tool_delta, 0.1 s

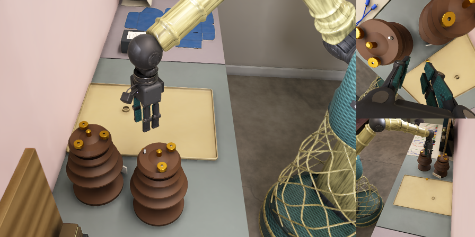R -62 683 712, 0 100 0, -55 0 83, 37. Base. Camera 1765, 3 69 73, 100 -5 0

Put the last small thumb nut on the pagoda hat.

R488534536500500489500 B500500500
